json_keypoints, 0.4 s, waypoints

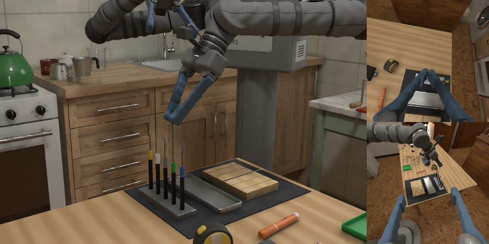R 422 -89 379, 51 61 -61, 82 -56 13, 124. L 722 112 218, 54 -22 -81, -37 -93 0, 1. Camera 1451 603 459, -81 -52 -27, -54 84 0
{"right": {"points": [360.3, -161.5, 452.4, 363.1, -48.5, 369.8, 480.9, -129.2, 389.1]}, "left": {"points": [656.7, 138.2, 315.6, 717.8, 102.3, 218.2, 725.5, 121.4, 218.2]}}

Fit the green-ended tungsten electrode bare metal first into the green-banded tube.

{"right": {"points": [360.4, -161.5, 452.4, 363.2, -48.5, 369.8, 481.0, -129.1, 389.0]}, "left": {"points": [656.6, 138.3, 244.9, 718.1, 102.6, 147.7, 725.6, 121.1, 147.7]}}
